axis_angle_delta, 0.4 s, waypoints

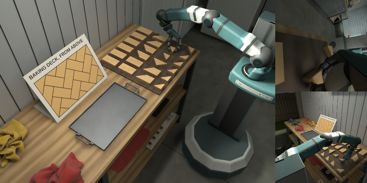R 49 -532 30, 44 21 -87, -54 84 -6, 27, tips 15 24 125, 21 70 126, 4 63 126. Base. Camera 1250 94 1114, -52 -40 -76, -63 78 3

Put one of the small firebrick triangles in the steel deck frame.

position: 0.0 0.0 0.4; rotation: -0.05 -0.68 -0.73 0.2; gripper: 0.9; thumb: 0.1 1.4 -0.4; index: 0.0 -0.9 -0.2; middle: 0.0 -0.4 -0.2
base: 0.0 0.0 0.0
